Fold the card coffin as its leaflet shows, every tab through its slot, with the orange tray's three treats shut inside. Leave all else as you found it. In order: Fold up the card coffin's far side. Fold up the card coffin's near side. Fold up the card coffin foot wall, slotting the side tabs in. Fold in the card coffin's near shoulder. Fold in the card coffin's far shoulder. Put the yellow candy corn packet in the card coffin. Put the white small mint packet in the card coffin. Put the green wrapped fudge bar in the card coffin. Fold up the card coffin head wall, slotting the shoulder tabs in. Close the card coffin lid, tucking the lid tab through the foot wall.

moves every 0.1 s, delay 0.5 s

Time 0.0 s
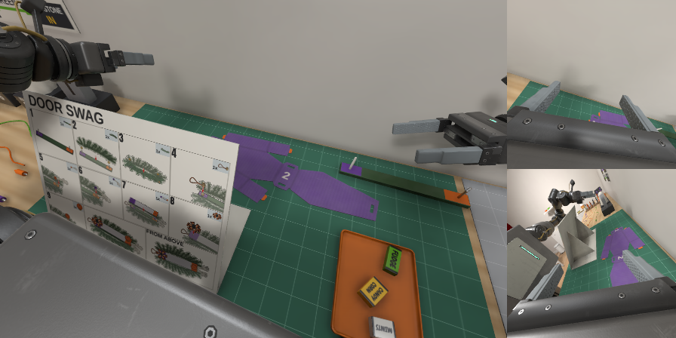C552 R564569320404524515523534591110e647566245 L432561375543541580590475464110e354562298 E523551

hold
E491500
E467500
E434500
E400500
E375500
E364500
E368500
E386500
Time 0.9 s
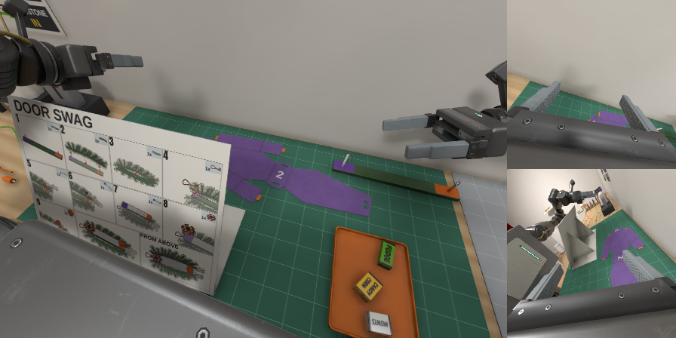C552 R558569324403524509517534593110e646566255 L422561370538541583592475470110e350562288 E519551

E416500
hold
hold
hold
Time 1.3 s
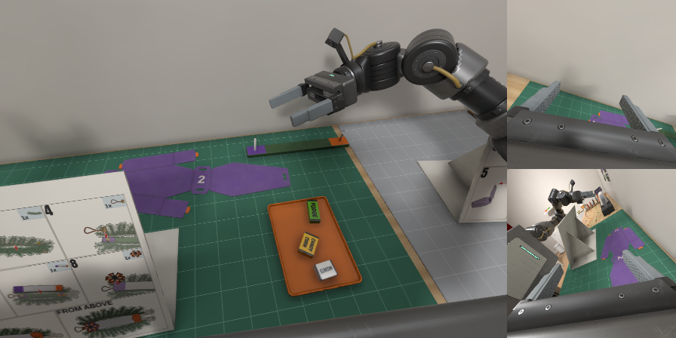C552 R504569341412524460469534589110e614566324 L363561314492541591595475520110e341562207 E489551

hold
hold
hold
hold
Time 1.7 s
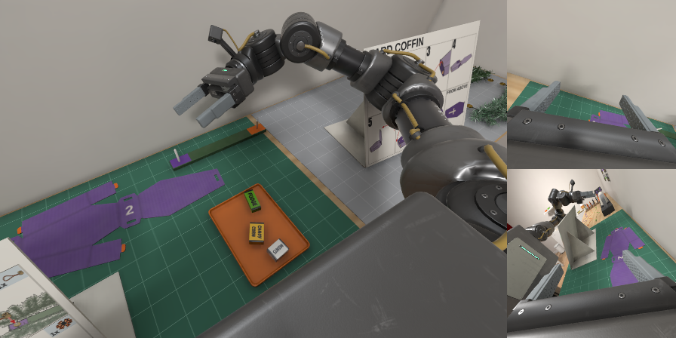C552 R466569336431524432440534573110e575566358 L343561263461541582582475551110e358562155 E469551

R500499500 L500499500
R500496500e500496500 L500496500e500496500
R500490500e500490500 L500490500e500490500
R500484500e500484500 L500484500e500484500
R501480500e500480500 L501479500e500480500
R501475500e500477500 L501475500e500476501
R500471500e500474500 L500471500e499472501
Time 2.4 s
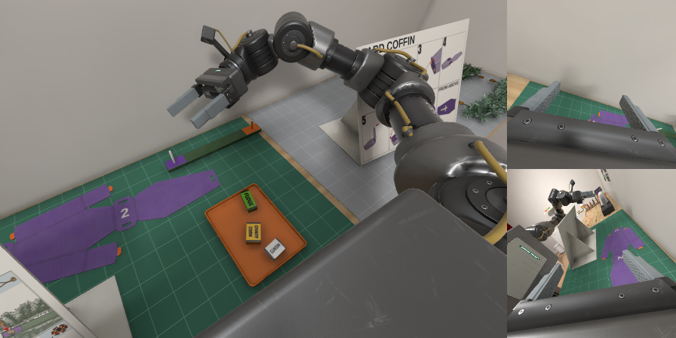C552 R464569336432524431439534572110e573566359 L342561260460541582582475552110e359562153 E469551

R500474499e500476500 L500474499e500475500
R500476499e500477500 L500476499e500477500
R500477500e500478500 L500478500e500478500
R500479500e500479500 L500479500e500479500
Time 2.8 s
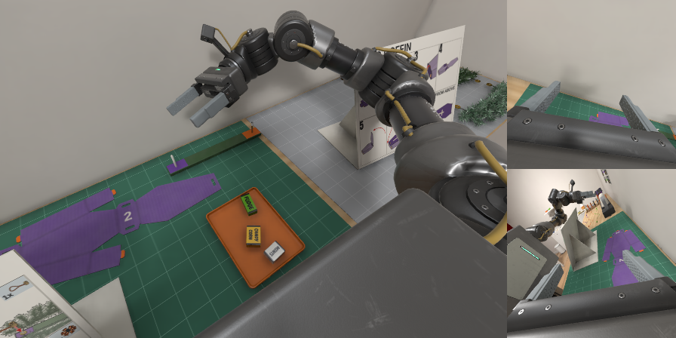C552 R464569336432524431439534572110e573565359 L342560261460541582582475552110e359561153 E469551

R500480500e500480500 L500480500e500480500
R500481500e500480500 L501480500e500480500
R500480500e500480500 L500481500e500480500
R500481500e500481500 L500481500e500481500
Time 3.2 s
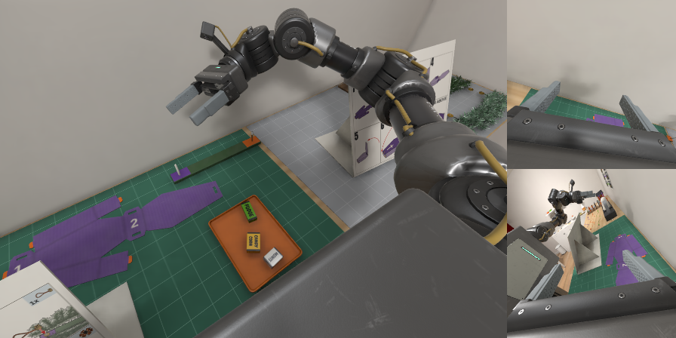C552 R464567336432524431439534572110e573565360 L342559260460541582582475552110e359561153 E469551

R500482500e500482500 L500483500e500483500
R500483500e500482500 L500482500e500483500
R500481500e500481500 L500481500e500481500
R501481500e500481500 L500481500e500481500
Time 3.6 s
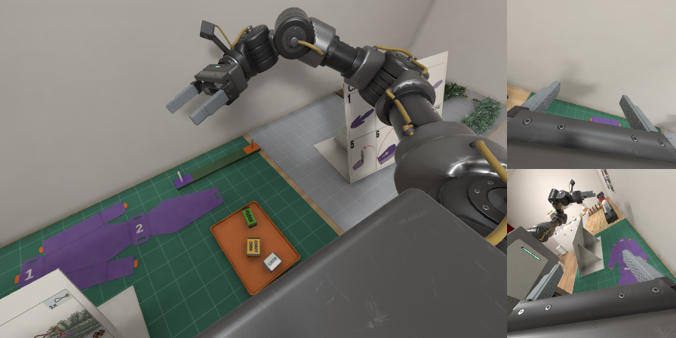C552 R464567336432524431439534572110e573565360 L342559260460541582582475552110e359560153 E469551

R501479500e500480500 L501480500e500480500
R500479500e500479500 L501478500e500478500
R500479500e500479500 L500478500e500479500
R500480500e500479500 L500479500e500480500
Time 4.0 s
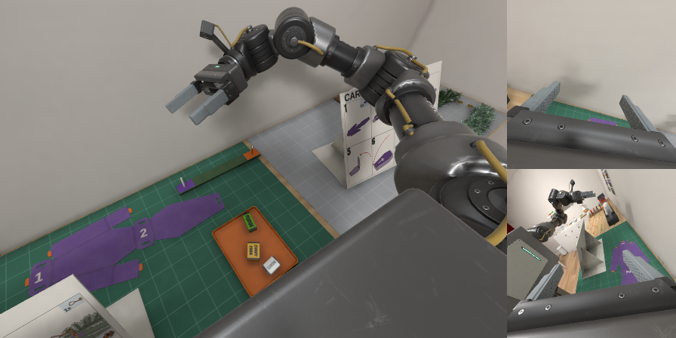C552 R464567336432524431439534572110e573565360 L342559260460541582582475552110e359560153 E469551

R500480500e500479500 L500480500e501480499
R500484500e501480499 L500484500e502482498
R500489500e500486500 L500489500
hold
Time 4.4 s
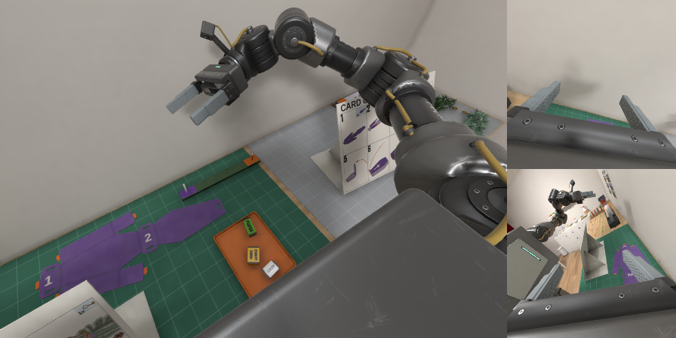C552 R464567336432524431439534572110e573565360 L342559260460541582582475552110e359560153 E469551

R500498500
hold
hold
hold
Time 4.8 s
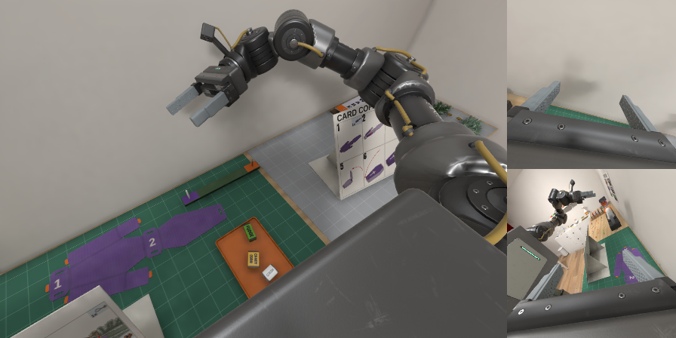C552 R464569336432524431439534572110e573566359 L342560261460541582582475552110e359561153 E469551

hold
B496500502
B490500505
L501499498 B481500509
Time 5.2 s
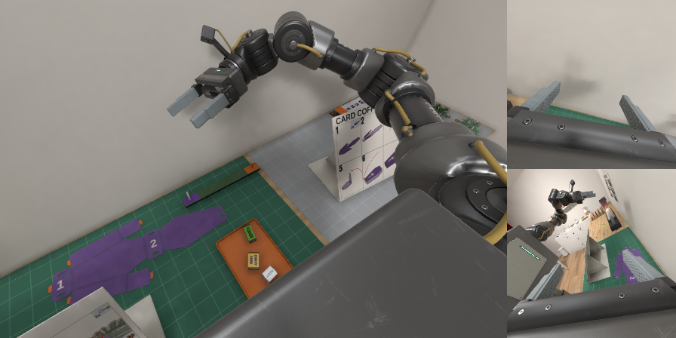C552 R464569336432524431439534572110e573566359 L342561261460541582582475552110e359562153 E469551

B473500514
B465499518
B458499522
L501499497 B451499523
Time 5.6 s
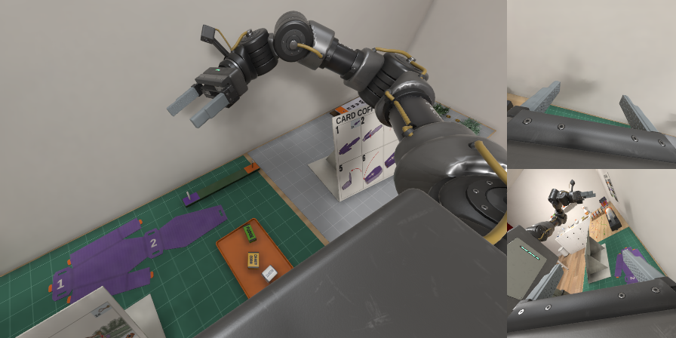C552 R464569336432524431439534572110e573565359 L342561260460542582582475552110e359562153 E469551

B445499525
R501500499 B440498529
B436498532
B433498532
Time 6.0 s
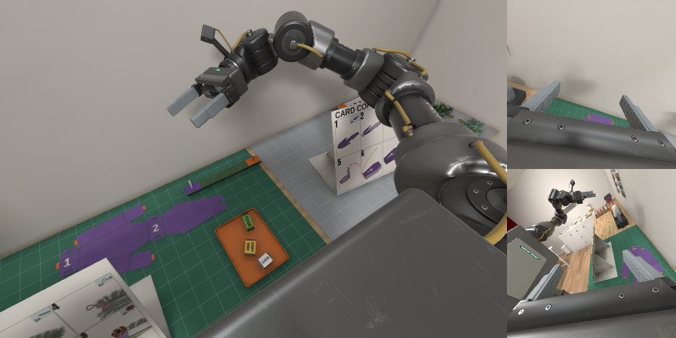C552 R464569336432524431439534572110e573566360 L342561260460542582582475552110e357562155 E469551

B430498533
L501499500 B428498535
B428498535
B428498535
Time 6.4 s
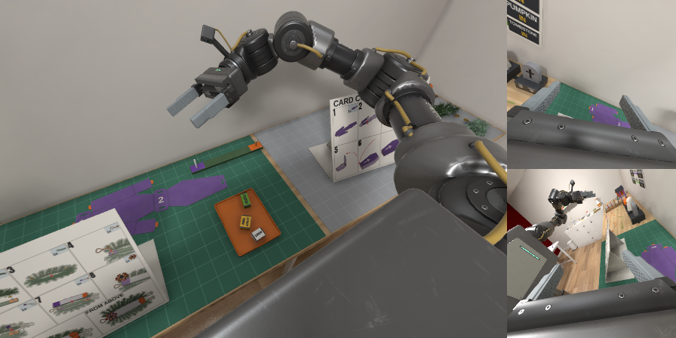C552 R464569336432524431439534572110e573566361 L342561260460542582582475552110e357562157 E469551

B429497535
B431498534
B435498530
B440498528
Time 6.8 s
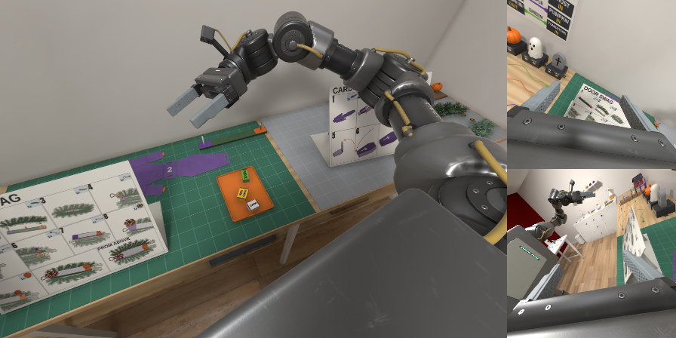C552 R464569336432524431439534572110e573566362 L342560260460541582582475552110e357562158 E469551

B445498528
B451499523
B457499519
L499501503 B463499517
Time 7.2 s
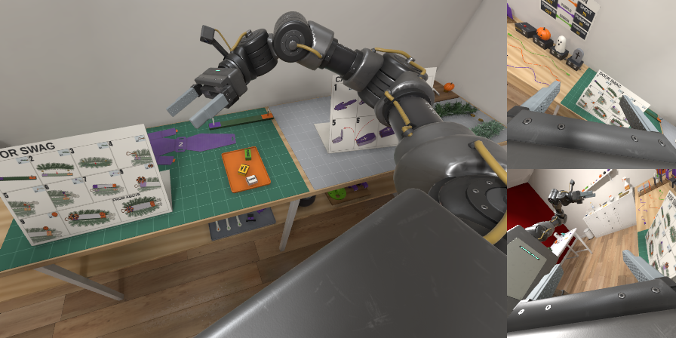C552 R464569336432524431439534572110e572566363 L342560260460541582582475552110e357562157 E469551

R501500502 L500500502 B472499514
B480499509
B488499505
hold
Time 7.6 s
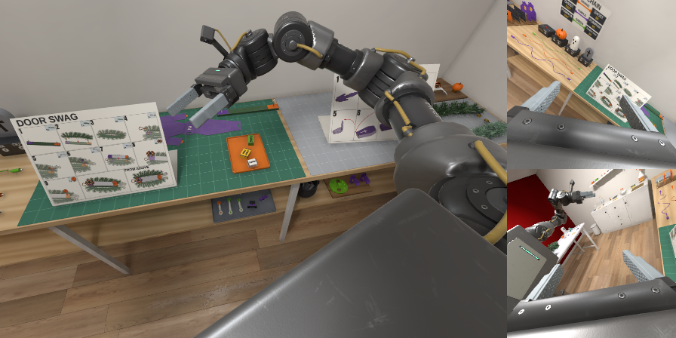C552 R464569336432524431439534572110e572566362 L342560260460541582582475552110e357562156 E469551

R499501502
hold
hold
hold
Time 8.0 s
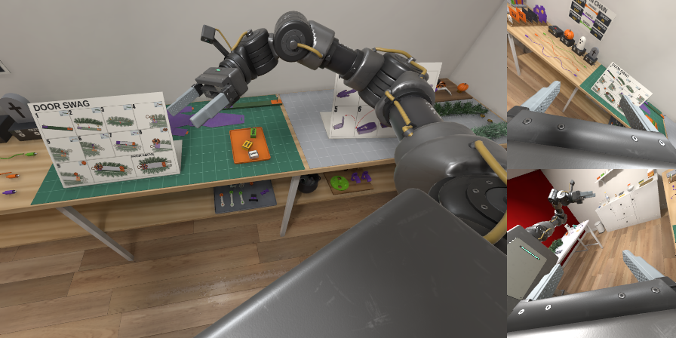C551 R464569336432524431439534572110e573566361 L342560260460541582582475552110e358562154 E469551

hold
hold
hold
B500500500
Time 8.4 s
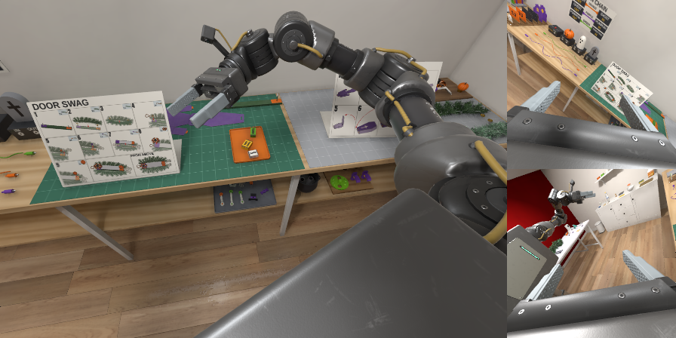C552 R464569336432524431439534572110e573566359 L342560260460542582582475552110e359562152 E469551

B502500503
B507500511
B513500523
L498501501 B520501535
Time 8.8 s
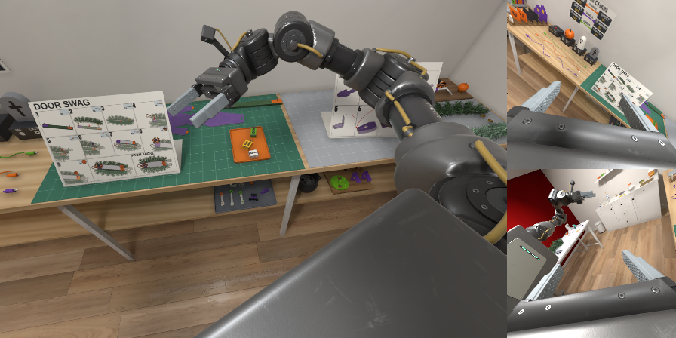C552 R464569336432524431439534572110e573566360 L342560260460541582582475552110e359562153 E469551

R496501502 B526501546
B532502555
L498501499 B537502563
B541503570
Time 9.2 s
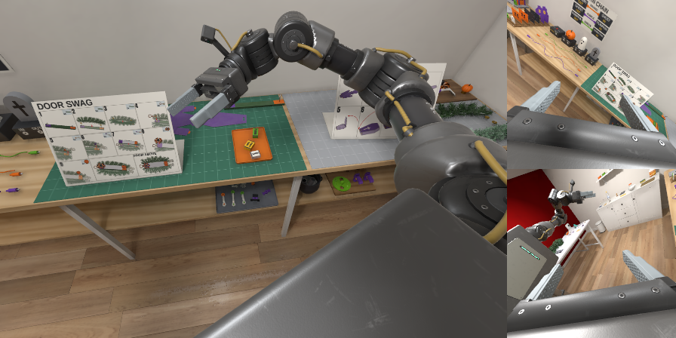C552 R464569336432524431439534572110e574566359 L342560260460541582582475552110e358562154 E468551

B545504575
R498500499 B548504580
B549504580
B550505583
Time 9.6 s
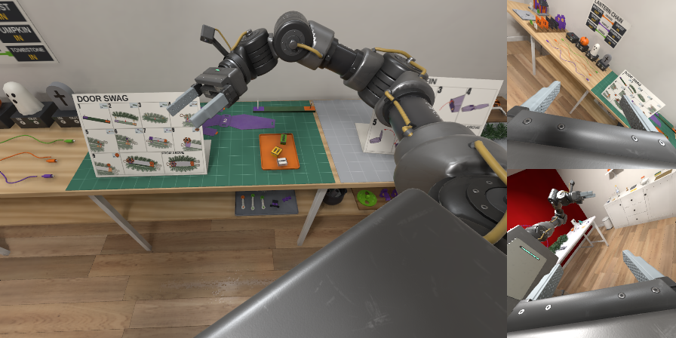C552 R464569336432524431439534572110e577566356 L342560260460541582582475552110e358562154 E468551

B550505583
B550505581
B549504576
R500500500 B546504572
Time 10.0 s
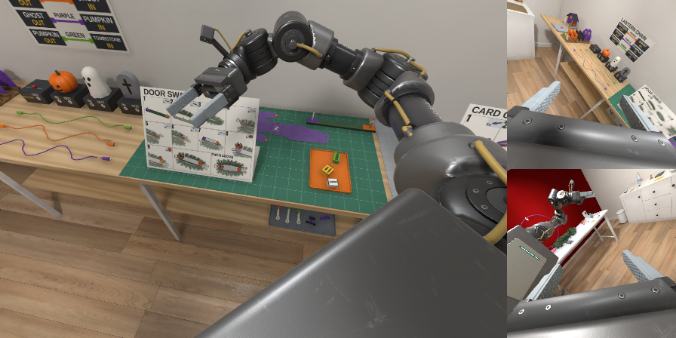C552 R464569336432524431439534572110e578566355 L342560260460541582582475552110e358562154 E468551

B543504568
B539503561
B534503552
B529502544
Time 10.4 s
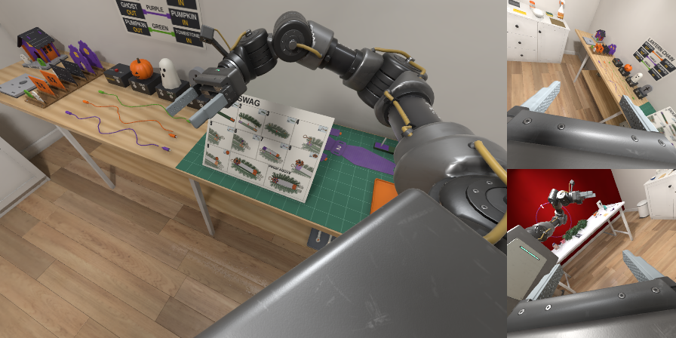C552 R464569335432524431439534572110e578566355 L342560260460541582582475552110e359562154 E469551

L502499499 B523502535
R503499499 L502499500 B516502524
B510501516
R504499499 L503498500
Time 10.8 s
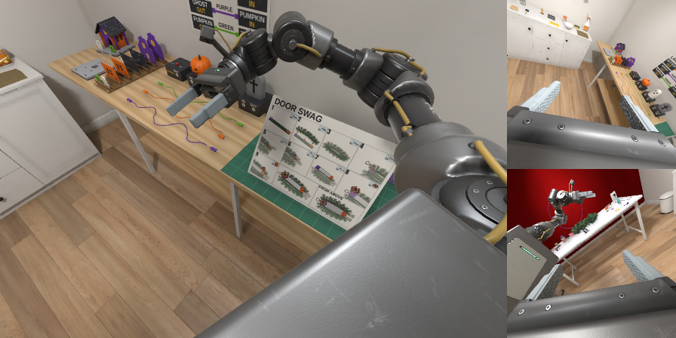C552 R464569336432524431439534572110e577566356 L342560260460542582582475552110e359562153 E469551

B502501498
B504501491
L500500500 B508501484
B511501476
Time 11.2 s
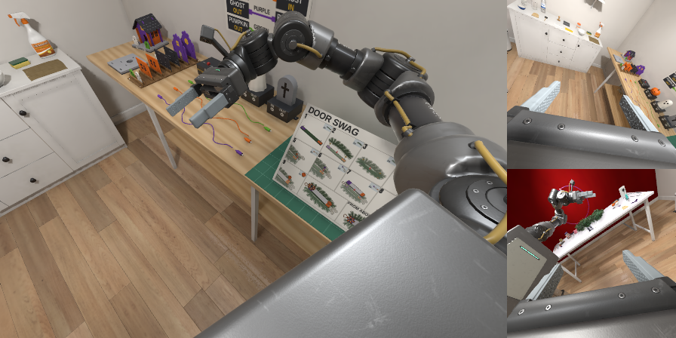C552 R464569336432524431439534572110e574566358 L342561260460542582582475552110e360562152 E469551

B514501467
R501501502 L500500503 B517501459
R502500501 B520500452
B523500444
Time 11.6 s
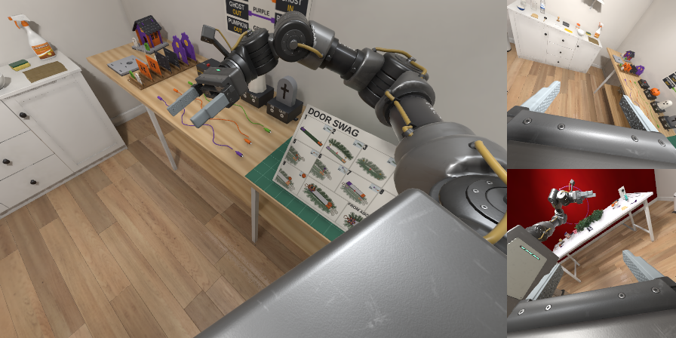C551 R464569336432524431439534572110e572566360 L342560261460541582582475552110e359562152 E469551

R501500501 B526499437
B527499431
L500500502 B530498425
B532498421
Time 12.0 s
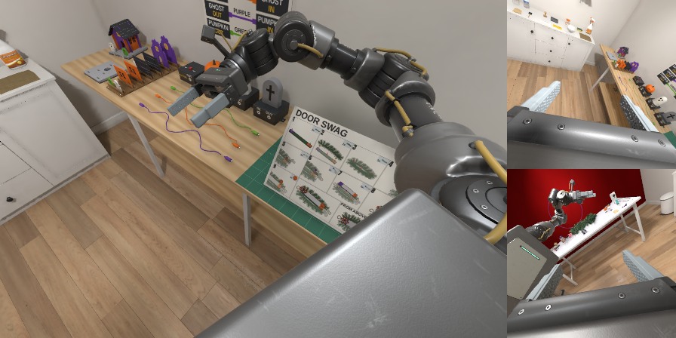C552 R464569336432524431439534572110e572566360 L342560261460541582582475552110e361562150 E469551

R502500501 B534497417
L502500501 B536497413
L501500502 B537497412
B538496411
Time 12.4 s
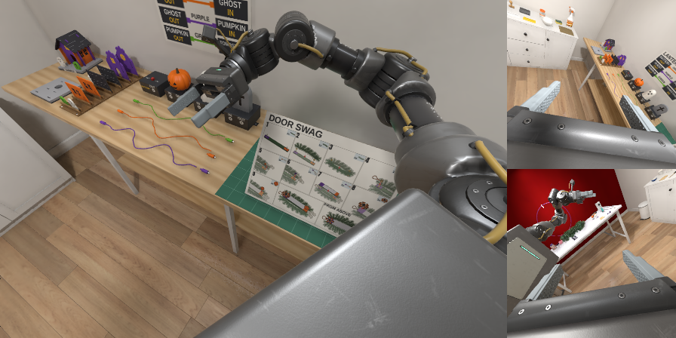C552 R465569336432524431439534572110e571566360 L342560261460541582582475552110e362561148 E469551

B539496407
B539496409
B540495410
B540495409
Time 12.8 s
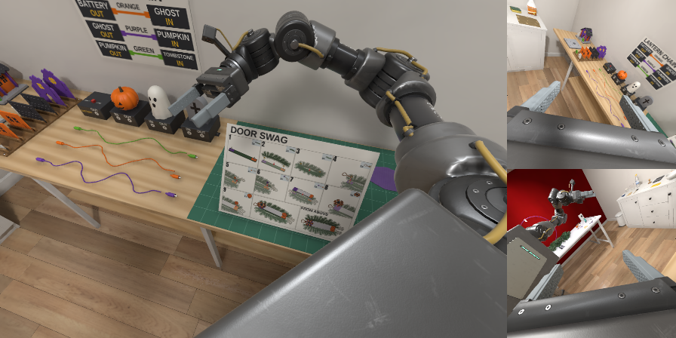C552 R465569336432524431439534572110e571566360 L342560261460541582582475552110e362561147 E469551

B540495412
B539496415
B538496419
B537496421
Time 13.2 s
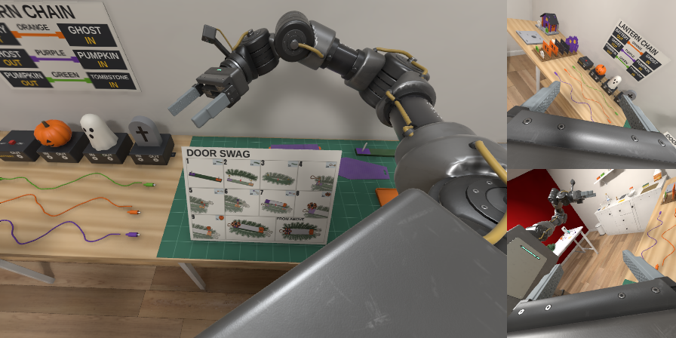C552 R465569336432524431439534572110e570566360 L342560261460541582582475552110e362561146 E469551

B536496423
B533496429
B532497433
B530497438
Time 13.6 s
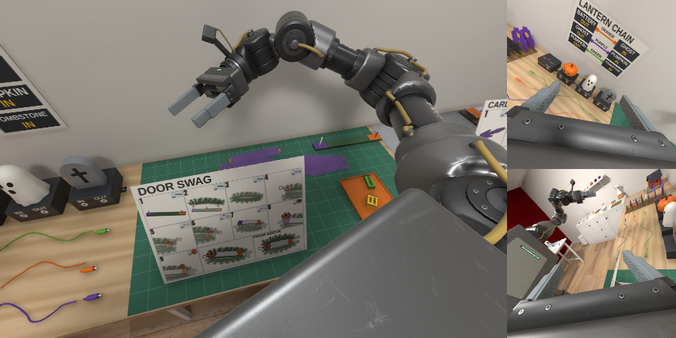C552 R465569336432524431439534572110e571566359 L342561261460542582582475552110e362561147 E469551

L501499497 B528497442
B525497446
B523498453
R500499499 B520498459
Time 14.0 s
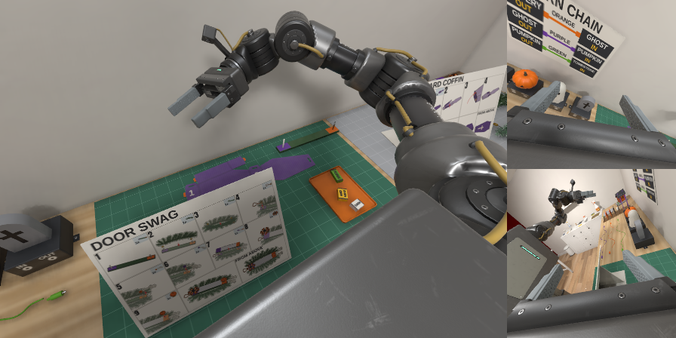C552 R465569336432524431439534572110e571566359 L342560261460542582582475552110e362561147 E469551

B517498464
L500500498 B513498470
B510498477
B508498483
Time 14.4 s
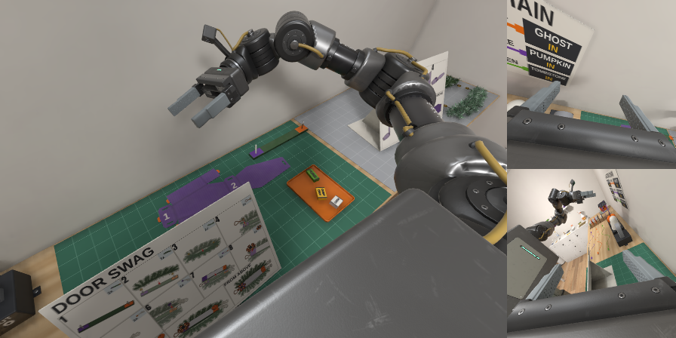C552 R465569336432524431439534572110e572566359 L342560261460542582582475552110e361561149 E469551

R500500498 L500499497 B505498490
hold
hold
R500499498
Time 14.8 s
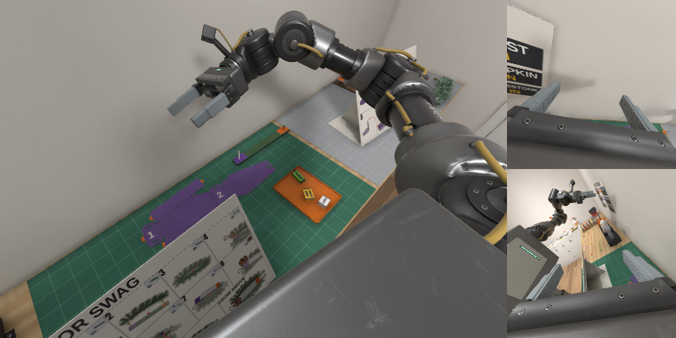C552 R464569336432524431439534572110e573565359 L342560261460542582582475552110e360561151 E469551

hold
hold
hold
hold
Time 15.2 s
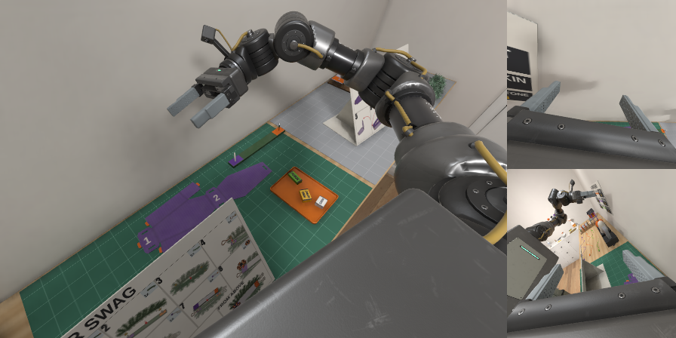C552 R464569336432524431439534572110e573566359 L342560260460542582582475552110e359562152 E469551

hold
hold
R499505500501500500460 L506502504502503500490 B500500500
R498512500503500499460 L512505511505508500500
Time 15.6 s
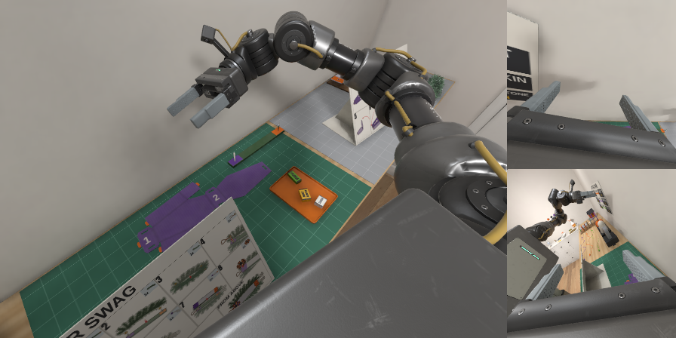C552 R464569336432524431439534572110e573566359 L342560260460541582582475552110e359562153 E469551

R497522501504500498460 L522510521509514499500
R495530501506499498500 L530514528513519499500
R493540501508499497460 L539517534517524498500
R491545501510499497470 L545519539520528498500
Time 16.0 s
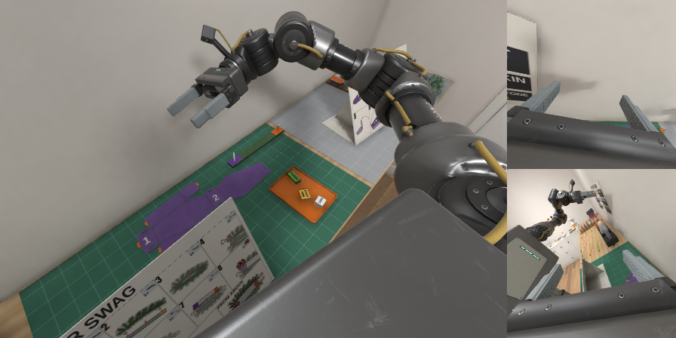C552 R464569336432524431439534572110e573566360 L342560261460541582582475552110e359562153 E469551

R492548502510499497500 L548519540521529499500
R492549503510499497500 L550519540519528500500
R492549502511500497500 L552520540513524502500
R492549502511500496500 L554521541506520505500
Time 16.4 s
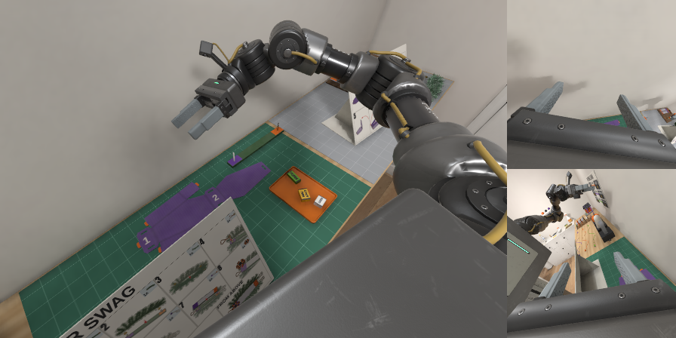C552 R463579336433530432440530574073e572566360 L352565270479530593590469530100e361572151 E469551

R493549502511499496500 L556521541497513509500e487519555
R493548502510499496500 L556521541489507513500e483511566
R493547503510500497500 L557521541484503515500
R492547503510500497500 L556521540482501516500
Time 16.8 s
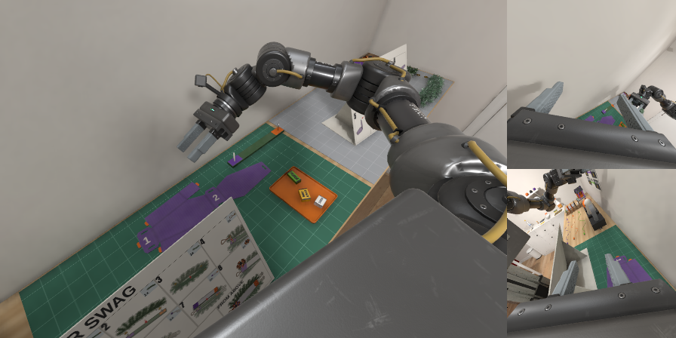C552 R459598337435542436440522576050e567569360 L372573286517505598593465486100e365590157 E469551

R492547503510499497500 L556522540481501517500
R493548502510499497500 L555522540481501518500
R492547502510500497500 L552526538481503518500e506452612
R492546501509500497500 L545532535480505517500e510440593
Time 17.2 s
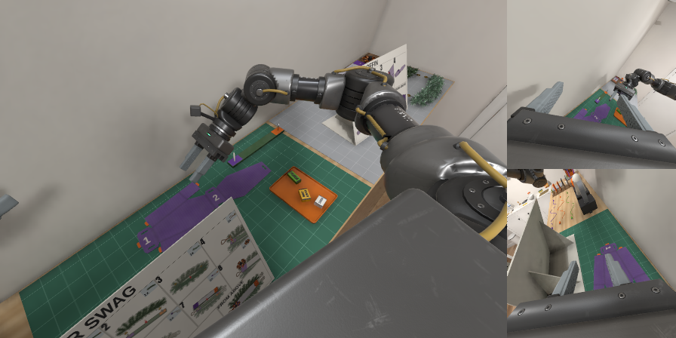C552 R456618337439554443440514578050e561573360 L394582302531515594593476473100e361599179 E469551

R492543499507500497500 L535543529478509516500e513442571
R492539496506500498500 L526554524477512515500e516452555
R492533495 L517564520475516514500e523475546
R492527495 L511570518474519512500e531494543
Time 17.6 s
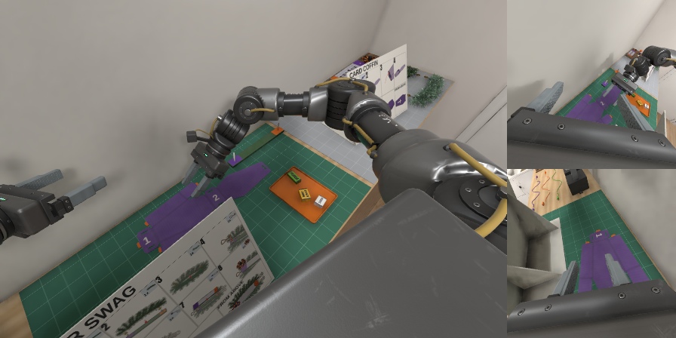C552 R453638338442564450439506579050e554578359 L417591318526544586597492475100e357594220 E469551

R494519496 L510573516474520511500e536499543
R497512498501500500500 L509571516476519510500e542497545
R499506499 L507566515479516509500
L506562512483512507500
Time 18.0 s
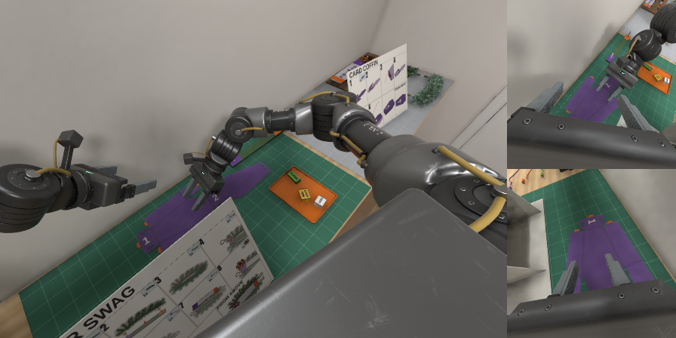C552 R449655338444570456439501579050e547585357 L430610330523572565593504463100e362573251 E469551

L504551510490508505500
L502543507495505503500
L501530505498502501500
L501520502
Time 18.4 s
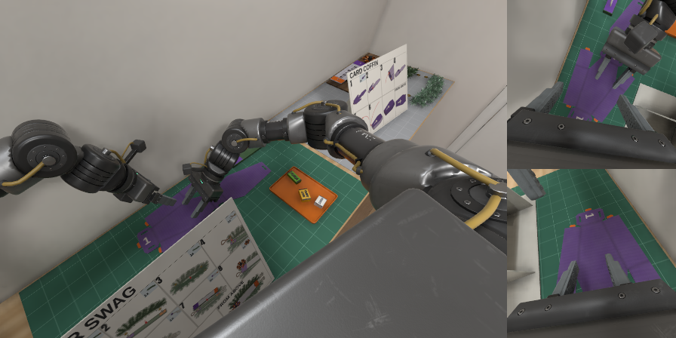C552 R447662336444571457439500579050e544589355 L434638337522593530579501439100e377570269 E469551

L501510501
hold
hold
hold
